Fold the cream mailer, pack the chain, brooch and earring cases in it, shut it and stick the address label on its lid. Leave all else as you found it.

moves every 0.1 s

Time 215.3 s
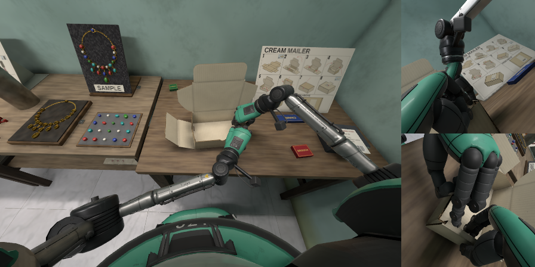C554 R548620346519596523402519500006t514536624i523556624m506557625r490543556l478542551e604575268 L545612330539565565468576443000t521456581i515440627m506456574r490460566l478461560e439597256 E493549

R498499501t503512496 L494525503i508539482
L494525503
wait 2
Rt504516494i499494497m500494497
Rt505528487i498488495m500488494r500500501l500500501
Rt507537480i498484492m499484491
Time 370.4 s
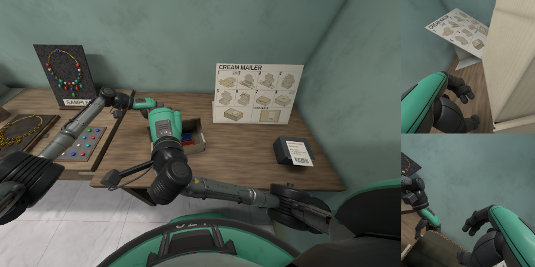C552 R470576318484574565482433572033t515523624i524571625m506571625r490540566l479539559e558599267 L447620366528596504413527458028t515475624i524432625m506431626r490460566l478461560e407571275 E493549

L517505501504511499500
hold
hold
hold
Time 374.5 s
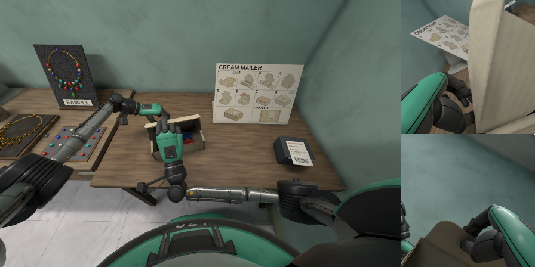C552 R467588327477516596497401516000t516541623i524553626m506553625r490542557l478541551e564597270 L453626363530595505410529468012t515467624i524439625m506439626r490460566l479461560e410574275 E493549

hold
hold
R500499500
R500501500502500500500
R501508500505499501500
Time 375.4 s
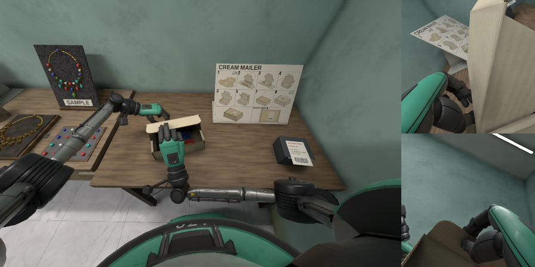C552 R467592326475503597500400503000t515542622i524553626m506554625r490543556l478542551e562597271 L453626363529595505410529468012t515467624i523440625m506439626r490460566l479461560e410574276 E493549

R500524506
R499517506
Rt504536480m499483490 Li501500500
Li501500499
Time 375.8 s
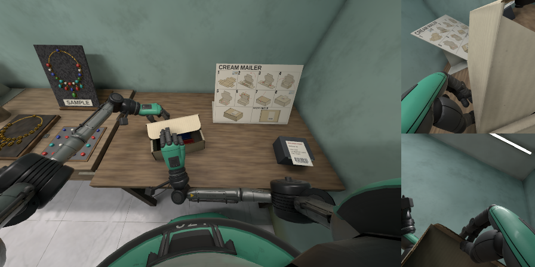C552 R467599327475501597500400502000t515539624i524552626m506553624r490543556l478542551e560597271 L453626364529595505410529468012t515467624i523440626m506439626r490460566l479461560e410574275 E493549

hold
Rt503529486i495484493m499487493
R499508504493499497500t501510496i498495498m500495498 L501500499i501499500
R499511503488499496500t499500500i499501500m499500500
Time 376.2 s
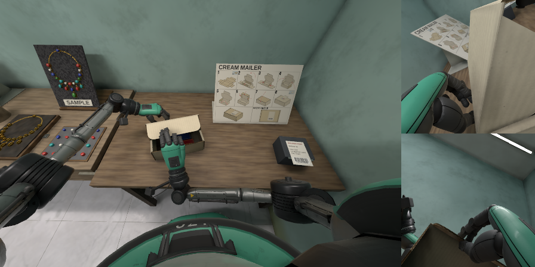C552 R467599327475504597500400504000t518538624i526552626m508553624r490543556l478542551e561597271 L453626364529596505410529468012t515467624i523440625m506439626r490460566l479461560e410574275 E493549

R499513502486499496500t498500500m498500500
R499514503487499496500t499500499i499501499m499501499
R500514502487500496500t499502499i499500499m499500499
R500513501487500495500t500500498i500505499m499502499r500499501l500499501
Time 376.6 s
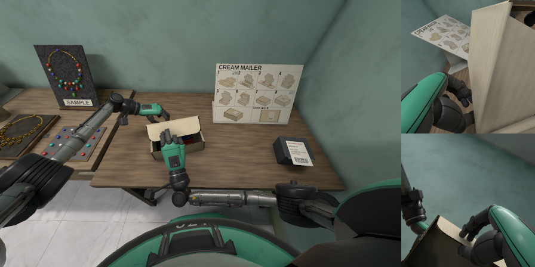C552 R467604326474521594495402521013t515530625i525558626m506560625r490543556l478542551e564598268 L453626363529596505410529468012t515467624i524440625m506439626r490460566l479461560e410574275 E493549

R500512502487500496500t500496498i500511499m499508500r500500503l501497503
R500512502487500496500t500490498i500517498m500514500r500499504l500499504 Li501498501
R501512501489500497500t500483499i500521498m500520500r500499503l501498504
R501511500491500497500t500487500i498515499m500520499r500497504l501499505
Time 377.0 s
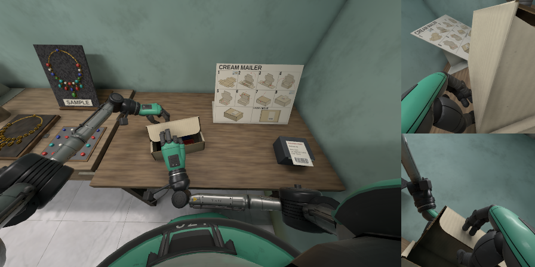C552 R467608326475536590491407535034t515523624i525573625m506572624r490542559l478540554e566599266 L453626363529595505410529468012t515467624i524440625m506439626r490460566l479461560e410574275 E493549

R501510500492500498500t500494501i499505501m500515500r500498504 Li501498500
R501508498491500498500i499498501m500508500r500498503l500500503
R503495491487500496500i500495501m500500501r500500502
R505479485482500495500i500493501m500492501r500500502l500500501e509501493
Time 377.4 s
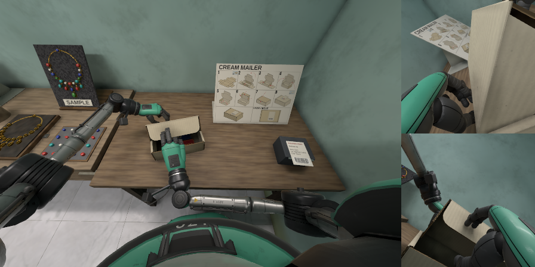C552 R468610324477550584487413548058t515513624i524584625m506590624r490539564l479539559e567599263 L453626363529595505410529468012t515467624i524440625m506439626r490460566l479461560e410574275 E493549

R505468488478500494500i500494500m500490501e504501497
R503463497477501493500i500495500e492501502
R499460506476500493500e478500510
R497458513476500494500i500501500e466497518
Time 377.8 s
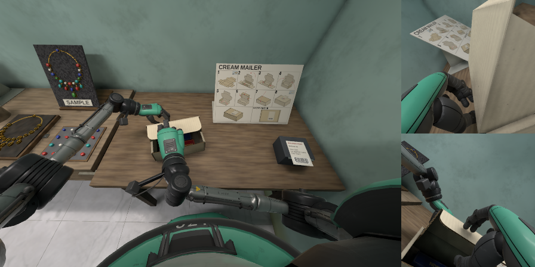C552 R469596322484576562481435574050t515514625i524577625m506580625r490540566l479539559e564599264 L453626363529595505410529468013t515467624i525438625m506439626r490460566l479461560e410574275 E493549

R494457519476500494500e455493525
R493459523478499494500i500502500 Li500500501
R495473515486499496500 Li499501500
Ri500501500
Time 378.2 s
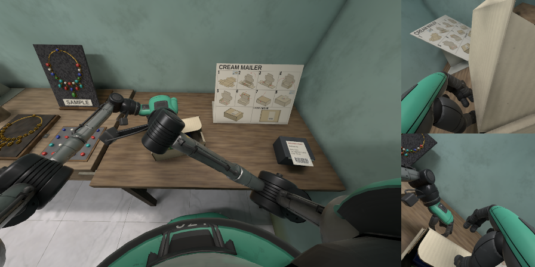C552 R467581328490592537476462589051t515514625i524579625m506580625r490540566l479539559e547595274 L453626363529595505410529468013t515467624i524438626m506439626r490460566l479461560e410574275 E493549

R500499500499500500500
R501500499500500500500
hold
R500503501
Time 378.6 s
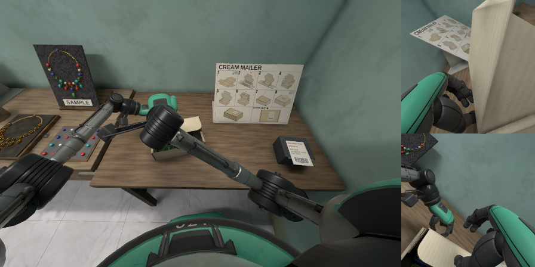C552 R467581328490593536476462589051t515514625i524580625m506580625r490540566l479539559e546595274 L453626363529595505410529468013t515467624i524439625m506439626r490460566l479461560e410574275 E493549

R498514508 L498500499500499500500
R498526513501501499500 L498500498500498500500
R500531507502501500500 L499500499500498500500
R501530499504500501500
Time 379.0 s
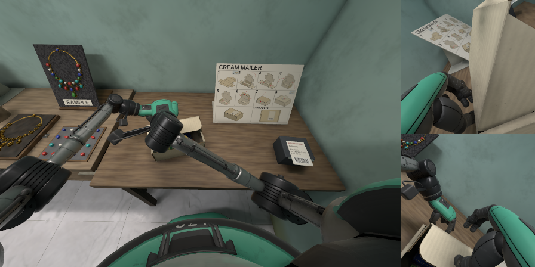C552 R467588332491592537476462589051t515514625i524580625m506580625r490540566l479539559e550596272 L453626363529595505410529467013t515467624i524439625m506439626r490460566l479461560e409575274 E493549

R501530497508500502500
R501529500512501503500
R500526501515500504500e523504489
R500523501517500505500t499501500e522502491
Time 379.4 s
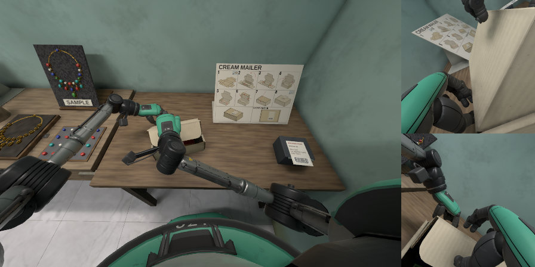C552 R467601332488585551478447582052t515513624i524580625m506580625r490540566l479539559e558599267 L453626363529595505411529466013t515467624i524439625m506439626r490460566l479461560e409575274 E493549

R501521500518500505500
R501522499516500504500
R501526497509499502500 Li500501500
R501527496
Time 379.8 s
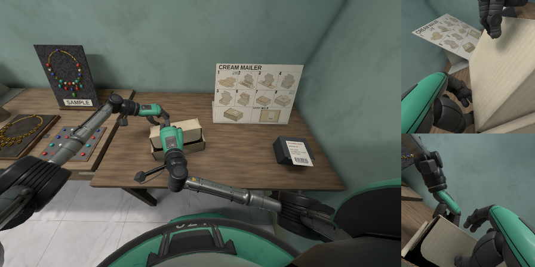C552 R467610331483572567481431570052t515513624i524580625m506580625r490540566l479539559e563600262 L453626363529595505411529466013t515467624i523439625m506439626r490460566l479461560e409575274 E493549

R502518498t500501500
R501507500
hold
hold
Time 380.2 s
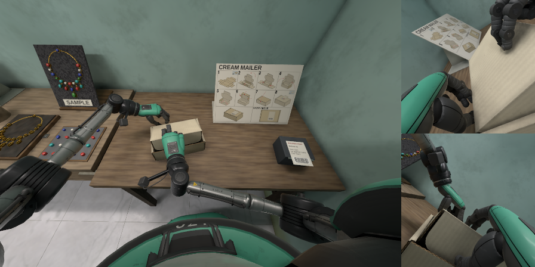C552 R467615330483572567481430569051t515514624i524580625m506580625r490540566l479539559e564601261 L453626363529595505411529466012t515467624i523440626m506439626r490460566l479461560e409575274 E493549

R499500503493501498500 Li501500500
R499501505486501497500
R498501506484500496500t501501500
R498502506483500495500t501502500
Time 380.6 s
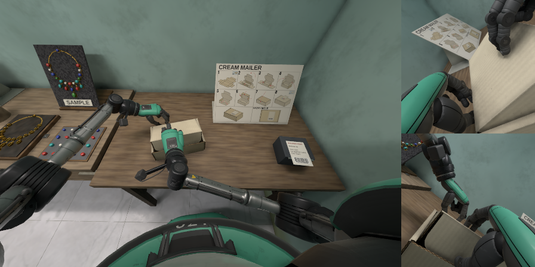C552 R467615331485580558480441578053t514512624i524580625m506581625r490540565l479539559e561601262 L453626363529595505411529466012t515467624i524439626m506439626r490460566l479461560e409575274 E493549

R498502506483500495500r500501501e487497512
R498503505482500496500t501509500i499497500m500497500r500501500e487496513
R499503503482500496500t501511500i499496500r500501498l500501498
R500504501482500495500i500497500m500496500r500500497
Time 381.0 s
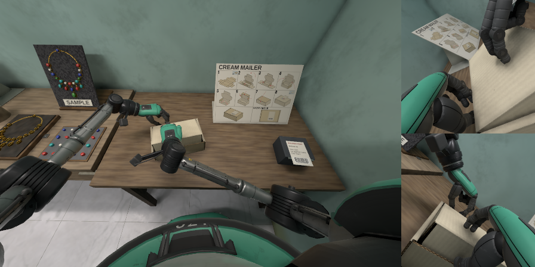C552 R466616332491594533476466591053t515512625i523579625m506581625r490541565l479539559e556599266 L453626363529595505411529466012t515467624i524439626m506439626r490460566l479461560e409575274 E493549

R500505500482500495500l501500497 Li500501499
R500505500482500495500t500507499i500498500r500500498l501500498
R500506500482500495500t500508499i500496500m500495500r500501498l500501498
R500507499483500495500r500500497l500500498
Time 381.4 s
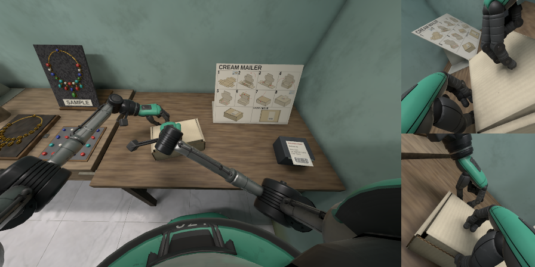C552 R467619331498600509475491596049t515516625i524578625m506581625r490541562l479540556e549598270 L453626363529595505411529466012t515467624i524440625m506439626r490460566l479461560e409575274 E493549

R500508499485500496500t500505499r500500497l500500498
R500507501489500498500t500499500i500501500m500499500r499501498
R500505500494500499500t500493500i500504500m500503500r500499504l500499503 Li499500501
Ri500506500m501504500
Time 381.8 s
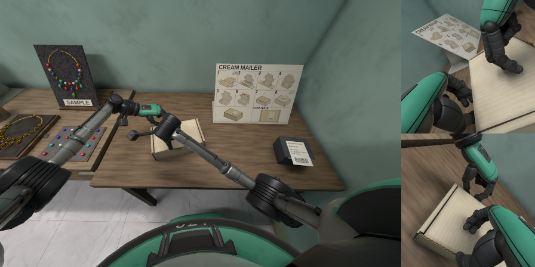C552 R467620330502600493474507596041t515520624i523575625m506576625r490541559l479540554e545596272 L453626363529595505411529466012t515467624i524440625m506439626r490460566l479461560e409575274 E493549

Ri500506500m501504500r500498503l501499503
Ri500506501m501504501r500500502l500500502
R501501501t500503500i501500501m500499501r500501503l500500502 L498498501t500503501i500496500m500497500
R506487502t500505500i500499500r500501502e505496508 L494486504t500509501i500490500m500492500
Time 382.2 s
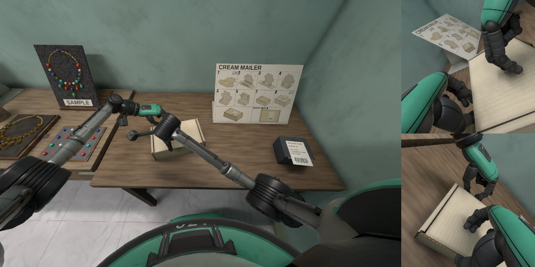C552 R467620330502600493474507596049t515515624i523578625m506579625r490539564l479539558e545596272 L453626363529595505411529466012t515467624i523440626m506439626r490460566l479461560e409575274 E493549

R514473503501501500500t501514498i500494499m500494499r500501499l500501499e516491518 L488473506500499501500t500512500i501486499m500489499
R531474503505501501500t501522496i499489498m500490497r500500497l501500497e538491519 L483467501499496504500i501491500m500492500
R548487503507500501500t501519496i499490499m500490498l501501497e550499502 L480469492497493507500i500497500
R556495504507500502500t499489502i501504501m500503501r500500502l500500502e553504486 L479472484496489511500
